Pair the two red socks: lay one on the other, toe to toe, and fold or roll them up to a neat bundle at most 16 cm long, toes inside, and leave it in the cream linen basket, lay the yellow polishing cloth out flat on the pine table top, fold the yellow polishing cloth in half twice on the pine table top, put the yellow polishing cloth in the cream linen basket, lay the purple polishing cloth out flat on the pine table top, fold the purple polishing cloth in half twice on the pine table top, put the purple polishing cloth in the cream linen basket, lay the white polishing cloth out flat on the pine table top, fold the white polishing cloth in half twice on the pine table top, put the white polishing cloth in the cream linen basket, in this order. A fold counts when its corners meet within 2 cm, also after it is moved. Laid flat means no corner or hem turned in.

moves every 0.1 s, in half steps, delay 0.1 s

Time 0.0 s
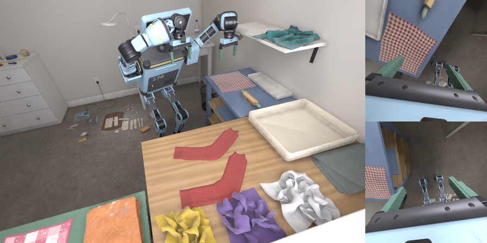C539 R491602523500600500413500451110e422575504 L569617565500600500413500450110e569576641

hold
R500494500e511514493 L500494500e494488502
R499478502e527526484 L499478502e486466504
R499464502e525508491 L499462502e483448505
R500458500e509478502 L500458500e485444504
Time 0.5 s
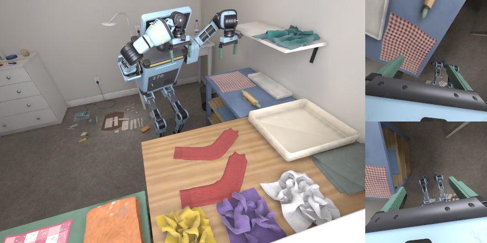C539 R491599523500600500413500451110e424578502 L569614565500600500413500450110e568573642

R500464500e499466504 L499464498e488448501
R501482498e499478502 L501482498e492466500
hold
hold
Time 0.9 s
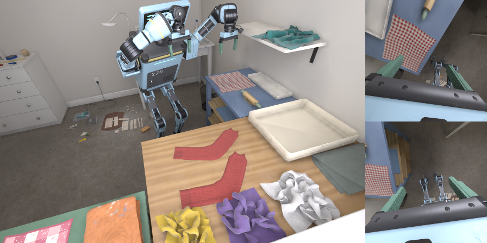C539 R491593523500600500413500451110e425573503 L569608565500600500413500450110e565562642

hold
hold
hold
L500500500
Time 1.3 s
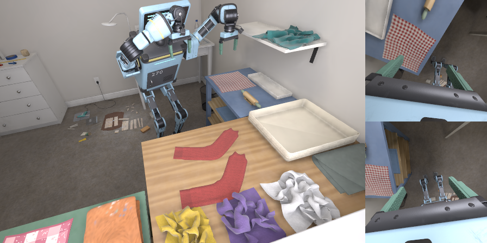C539 R491593523500600500413500451110e425573503 L569608565500600500413500450110e565562642

R501502498500498500500
R504506493502494499500
R507510486503490497500
R509514479503486497500
R512518474503482497500e495512491
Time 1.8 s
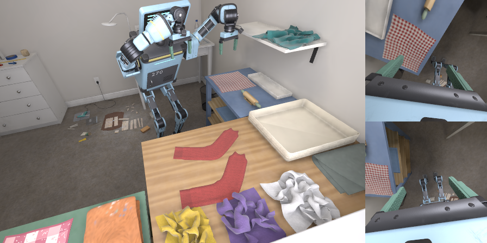C539 R492594522501600501415501447110e425574502 L569608565500600500413500450110e565562642

R514524469503480495500e495514489
R515528465505476495500e496520486
R516534458505472495500e493528483
R517538454504470493500e493526483
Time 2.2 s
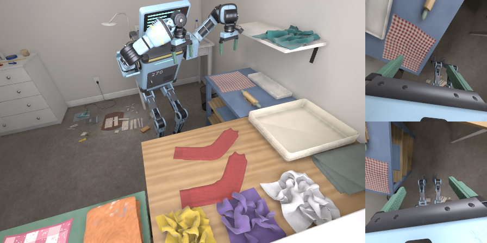C539 R494599515503600504424505435110e425578500 L569608565500600500413500450110e565562642

R517544450502468491500e491530482
R516548446502466491500e493534481
R513552442502464491500e493536481
R511556441499462490500e488538480
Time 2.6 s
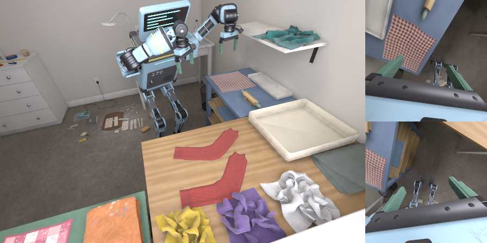C539 R498608504507599508443511419110e423585496 L569608565500600500413500450110e565562642

R510560439497460490500e489540482
R506564438495460491500e487538483
R502568439496460493500e488540485
R500568438496460493500e490540486
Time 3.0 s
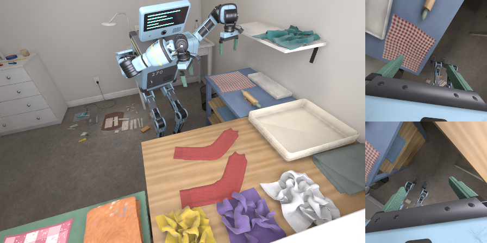C539 R500621491511599510470513406110e421593492 L569608565500600500413500450110e565562642

R496570439494460493500e486538485
R493568444492462494500
R490568449492462494500
R489568451493464496500
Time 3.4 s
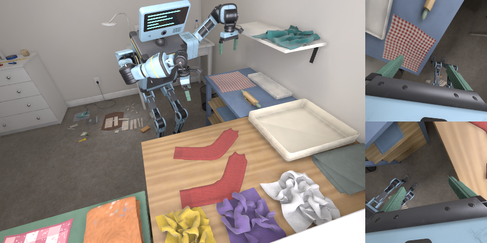C539 R498638477513599510503509400110e418604488 L569608565500600500413500450110e565562642

R486562454493468496500
R485558459493470498500
R484554465493472498500
R488546470493476498500
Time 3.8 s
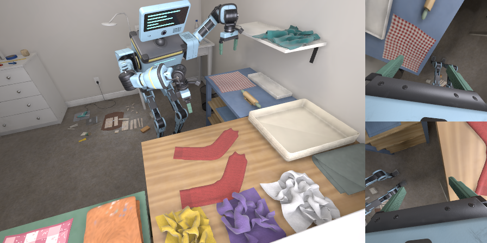C539 R495651468513599509525505403110e416609487 L569608565500600500413500450110e565562642

R487540475494480500500e491512496
R488532478496484501500
R490524484496486501500
R494516491
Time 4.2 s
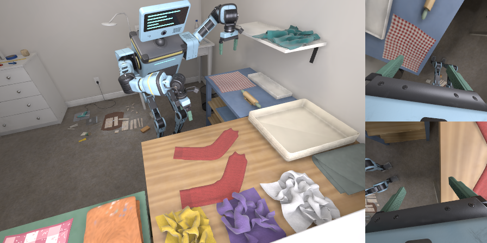C539 R493660463513599507540501408110e414613486 L569608565500600500413500450110e565562642

R497508495498496501500
hold
hold
hold
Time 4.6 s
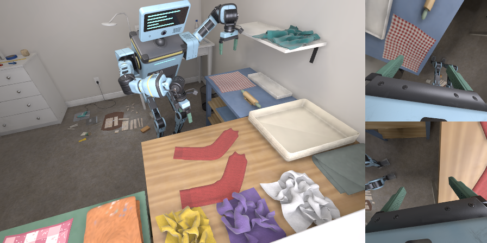C539 R492662461512599506544500410110e414614486 L569608565500600500413500450110e565562642

hold
L502502501498498501500
L505502505494498502500
L510504506493496504500
L512504507491494505500e504512524
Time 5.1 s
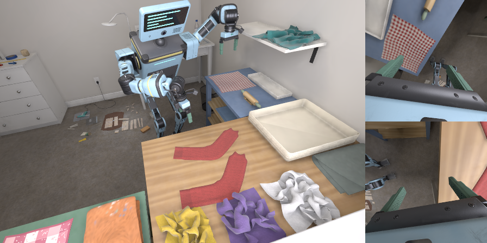C539 R492662461512599506544500410110e414614486 L570608566499600497414498449110e566563643

L513506509487494506500e506516529
L513508509483492507500e510526537
L517512508481492507500e512534538
L517514508480490510500e512540538
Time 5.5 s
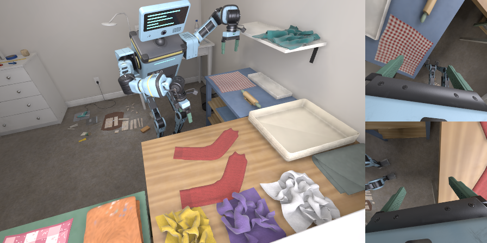C539 R492662461512599506544500410110e414614486 L573610567495599486417488445110e567568649

L514516507478490512500e513548542
L511518503475490513500e514556544
L508520498473492514500e515564541
L504522491471494516500e516570535
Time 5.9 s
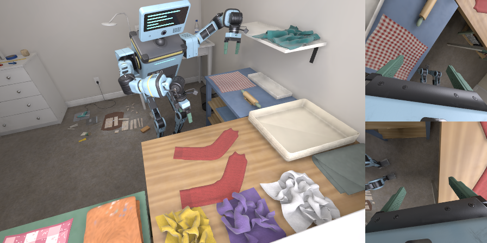C539 R492662461512599506544500410110e414614486 L576613568487594469423471443110e570578659

L500522484470494519500e517576531
L502502499500500500500
hold
hold
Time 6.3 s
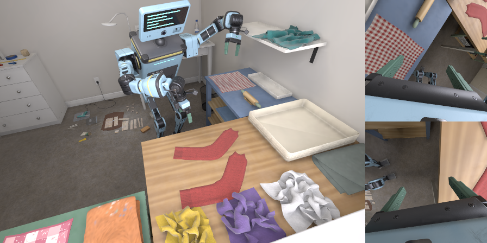C539 R491662461512599506544500410110e414614486 L576614568485592463425465444110e572584662

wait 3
B501500499
B503499498
B506497496
B508496495
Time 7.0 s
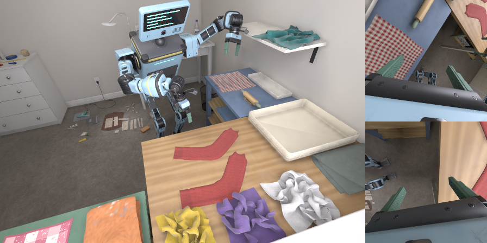C539 R491661461512599506544500410110e413614486 L576614567485591462425465444110e572584661

B508496494
L504504499 B508497495
B507497495
B505498497
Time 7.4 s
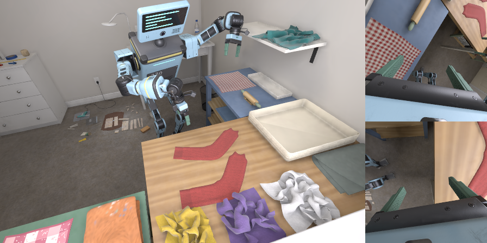C539 R489661456512599506542500409110e412614483 L575614561485592463424465445110e573584655

hold
hold
hold
B496502503
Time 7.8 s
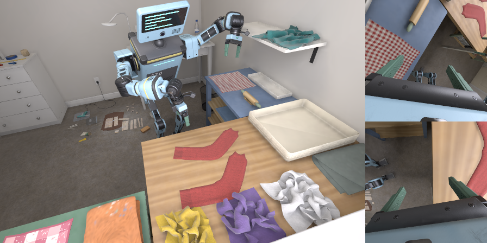C539 R488662454512599506542500409110e411614481 L575614559485592463423465446110e573584653

B490504506
B491504506
hold
B497501503
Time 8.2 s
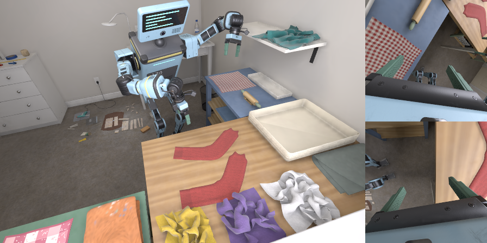C539 R489661458512599505543500410110e412614483 L575614563485592463424465445110e573584656

hold
hold
hold
hold
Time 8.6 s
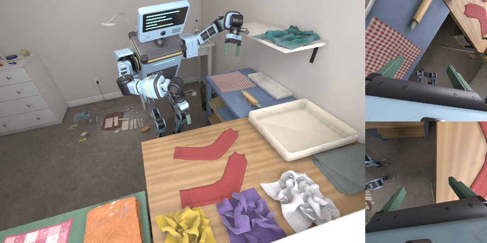C539 R490662458512599506543500410110e412614484 L575614564485592463424465445110e572584658

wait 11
B500499500
B498494500
B495486500
B493478500
B492472500
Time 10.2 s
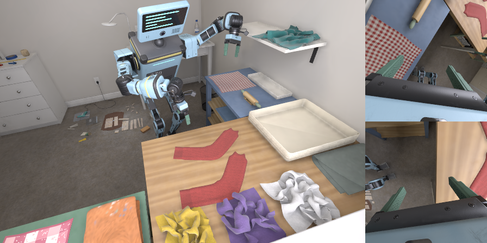C539 R487662457512599506543500410110e407614483 L572615563484592463424465445110e567584657

L496496499 B491470500
B491470500
B492474500
B494479500
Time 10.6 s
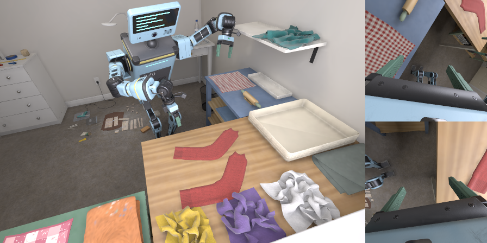C539 R474662455512599506543500410110e397614481 L560614560485592463424465445110e557584655

B496487500
B500495499
B508499495
B520499488
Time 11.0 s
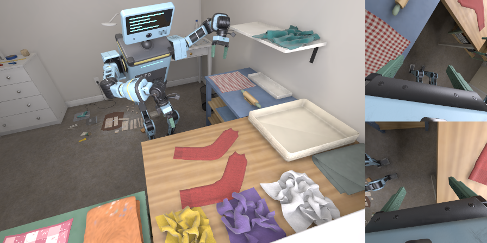C539 R467662453512599506543500410110e390614479 L553614559485592463424465445110e550584653

B533497480
B545495473
B554493468
B560492464
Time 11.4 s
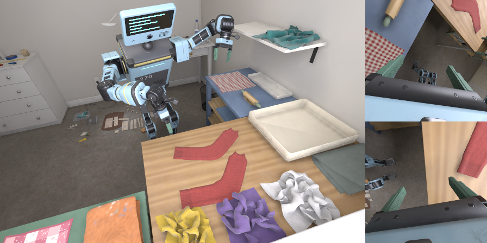C539 R464661439512599505538500408110e388614469 L556614540483592463421465449110e558584634

B562492462
B561492463
B558492465
B552493468
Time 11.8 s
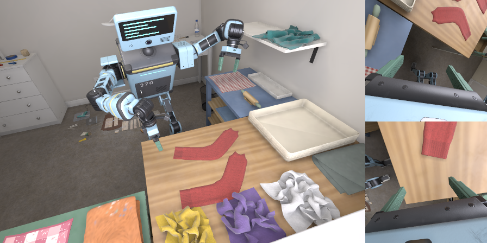C539 R453662405513599504526500404110e380614443 L557615494478592466416465459110e571584583

B543495474
B531497481
B518498488
hold
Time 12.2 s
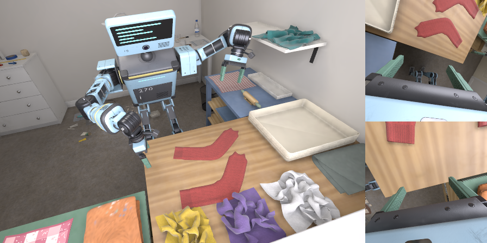C539 R446662388513599503520500402110e376614432 L554615469476592468413465465110e574584562

hold
hold
hold
hold
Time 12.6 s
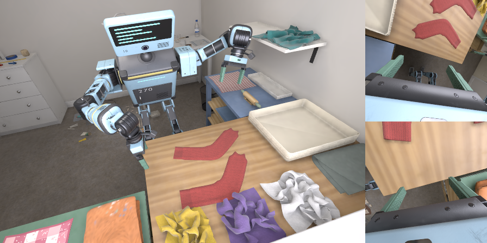C539 R444661387513599502519500402110e376614432 L554614468476592468413465466110e574584559

hold
hold
hold
hold
L502504501
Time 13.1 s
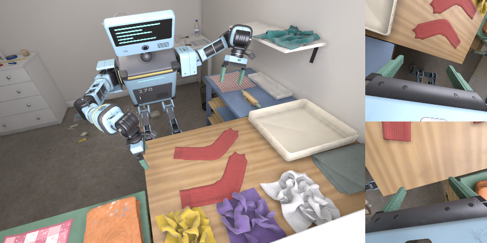C539 R444662387513599503519500402110e376614432 L554614467476592468413465466110e574584559

L507508504
L512514507499502502500e505516509
L515518510499504504500e505520511
L516524512499506504500e508530512
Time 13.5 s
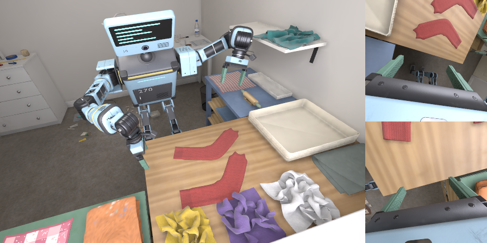C539 R444662387513599503519500402110e376614432 L556617469474591468413464467110e575586560

L516530512497508505500e509536512
L515536510497508505500e510542514
L513544509497510505500e510546508
L508550508498514507500e511552501
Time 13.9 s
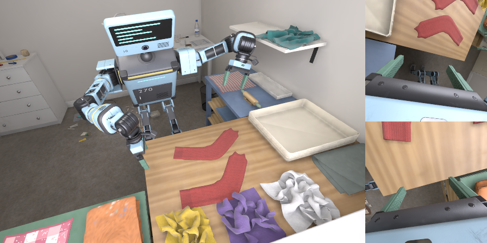C539 R444662387513599502519500402110e376614432 L559624471469589468413460472110e577594563

L501552504498518507500e510554499
L492556500496522507500e510560491
L482560495496524507500e510564485
L474562488496526507500e510568477
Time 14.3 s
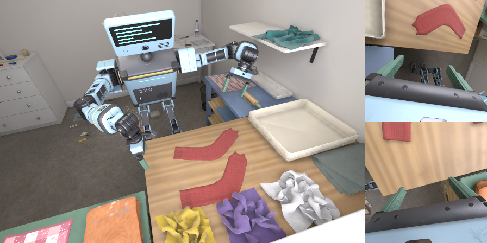C539 R444662387513599503519500402110e376614431 L558637471458586471412454489110e580610562

L467564478498524507500e508570461
L461566463500518506500e504574447
L450564447501516504500e501572427
L440562440502516501500e495566414
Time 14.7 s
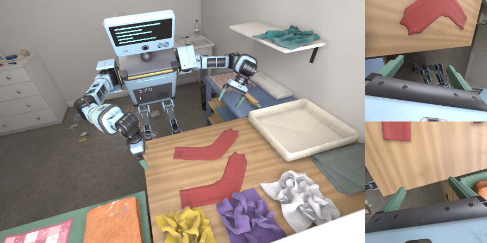C539 R444662387513599502519500402110e376614432 L551649465451584476414450501110e581621555

L433552435503518497500e490556409
L425544435502518493500e484542403
L416534436501520489500e479528400
L415526438500522485500e475514399
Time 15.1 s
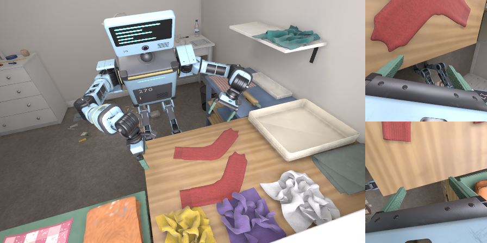C539 R444662387513599503519500402110e376614431 L533661450452586486413453514110e577635529

L416518442499524482500e468504399
L418510448498524478500e465494402
L423504452496522476500e463484410
L430502457495520474500e464476419
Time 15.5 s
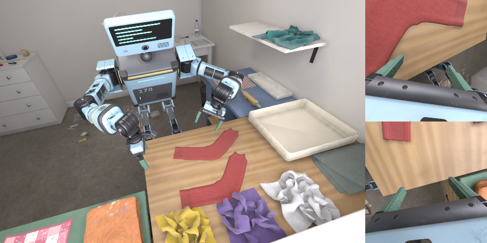C539 R444662387513599503519500402110e376614432 L517664440462592493410465528110e571635513

L438498461493518475500e461472426
L446496467493516475500e461472434
L455494473492514477500e464470443
L463494477492512479500e469470454
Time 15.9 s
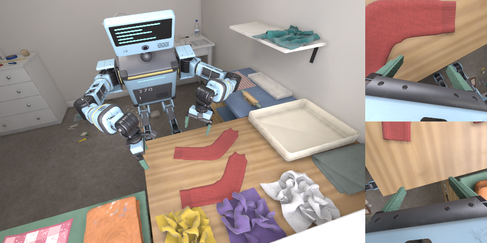C539 R444662387513599503519500402110e376614431 L503663431481598492411486543110e561628493

L470492481493510481500e474474466
L477494483494508485500e478478473
L484496488497506488500e482480478
L490498494
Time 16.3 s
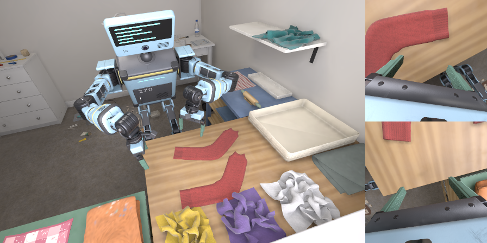C539 R444662387513599503519500402110e376614432 L498662427492599488413499548110e556622487

L495498497499500498500
hold
hold
hold
B502502500
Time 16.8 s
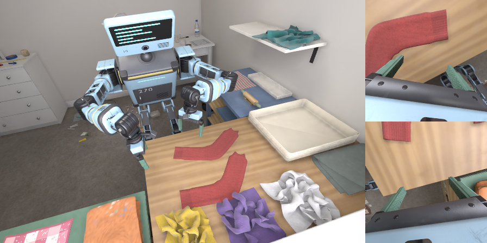C539 R444662387513599503519500402110e376614432 L497662427493599488412500548110e555622486

B508506500
B516513500
B525520500
B532525501
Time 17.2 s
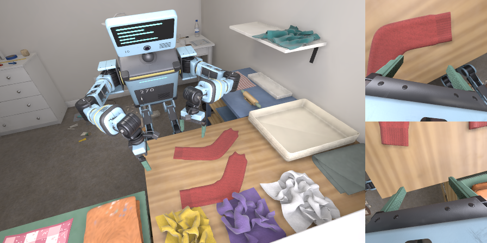C539 R449661383513599502519500402110e379614429 L502662424493599488413500548110e558622484

B537529501
B541532500
B544534500
B545535500
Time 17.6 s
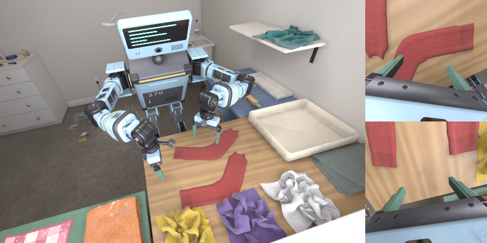C539 R466662371513599502519500402110e395614417 L519662411493599488412500548110e574622472

B544535501
B541533501
B537529500
B532525500
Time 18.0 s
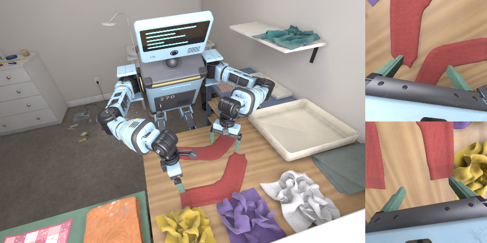C539 R486662356513599503519500402110e414614402 L538662397493599488412499548110e594622458

B525520500
B518514500
B510508500
hold
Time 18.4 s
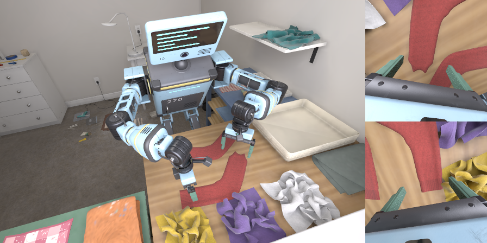C539 R496662348513599503519500402110e426614393 L549662389493599488412499548110e605622449

hold
hold
hold
hold
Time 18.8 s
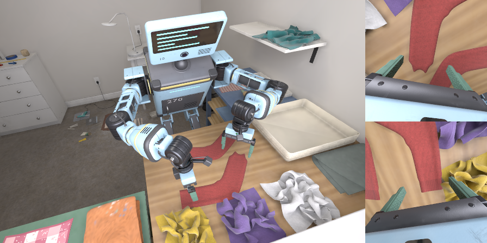C539 R495662348513599503519500402110e427614393 L548662389493599488412500548110e606622448

hold
hold
R499524498500500500468 L502524499500500500468
R500550494500500500460 L506550498500498500460
R500566492500498500460 L508566498500498500460
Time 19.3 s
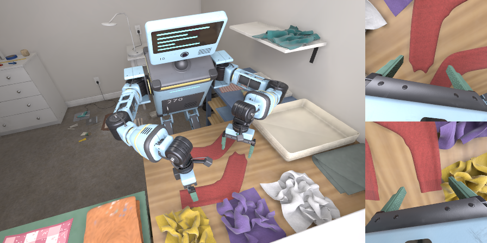C539 R496663348513599502519500402102e427615393 L549663389493599488412500548109e606623448

R500564494499498498463 L508564498498500501460
R499554498 L504552499498500501470
R499538498 L502538499
R500520500 L500520500
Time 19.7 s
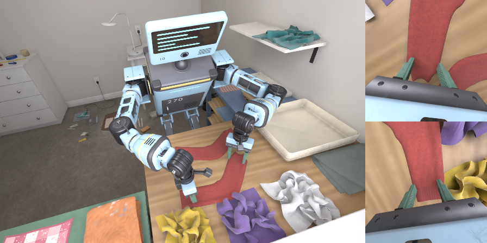C539 R496678347514599503520500402051e427623393 L550678388493599488412500547050e607630450

R500506500
hold
hold
R500504500500500500490 L500508500502500499490
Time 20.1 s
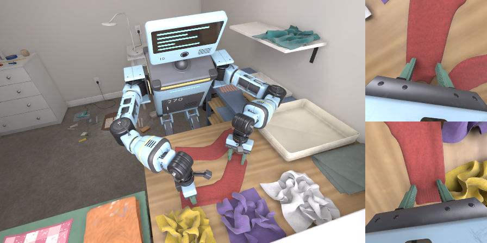C539 R496679347514599502520500402051e427624393 L550678388493599487412500547050e607630451

R500506500500500500490 L500506500502500499490
R499506498500502500490 L500506500500500500490
R499506498501502502490 L500506500500502500490
R500506500501500502490 L502506499500502500490
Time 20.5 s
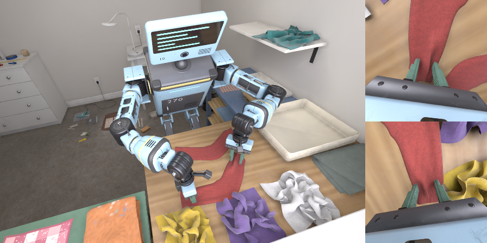C539 R495679347514599502519499402031e427624393 L550678388493599487412500548030e607630450

R500506500500500500490 L502506499500500500490
R500506500502500499490 L500506500500500500490
R499506498502502499490 L500506500502500499490
R500506500500502500490 L500506500502500499493
